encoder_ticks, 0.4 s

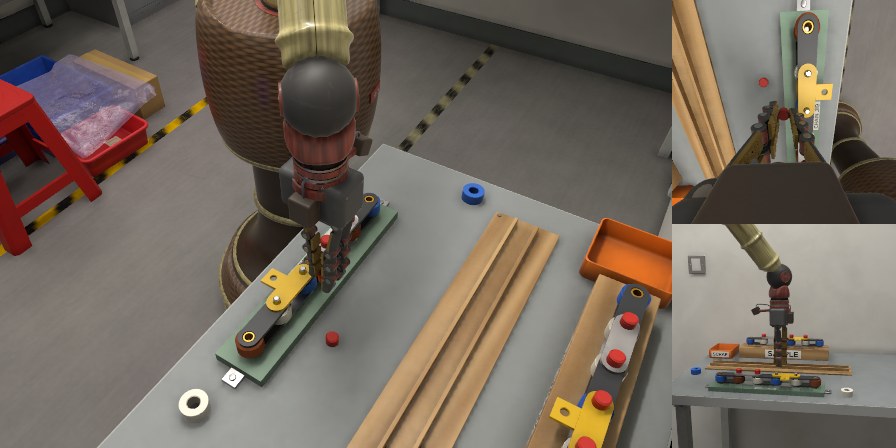R joints 63 31 28 80 0 41 39, 319 -565 873, -1 0 -100, -98 19 1, 17. Torso joints 235. Base. Camera 531 -1027 1481, -27 64 -72, 93 37 -1
2763,2402,2368,2953,2043,2517,2489,17,235,0,0,2048

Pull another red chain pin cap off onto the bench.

2725,2496,2355,2871,2046,2515,2523,8,235,0,0,2048
